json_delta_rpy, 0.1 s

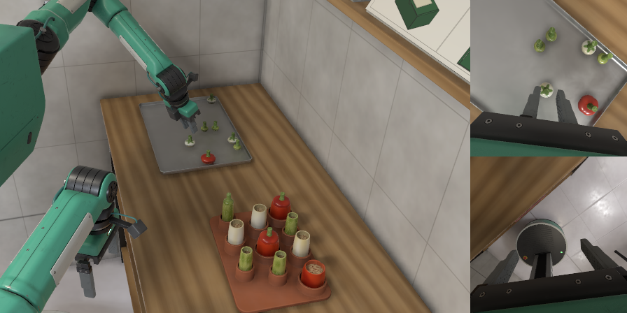R 396 -150 1040, 0 0 -100, 0 -100 0, 110. L 378 591 929, 19 31 -93, 85 -53 0, 28. Base. Camera 767 -844 1854, -13 81 -57, 98 19 5

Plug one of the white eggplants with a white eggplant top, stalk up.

{"left": {"position": {"x": -0.2, "y": 0.4, "z": -11.1}}}
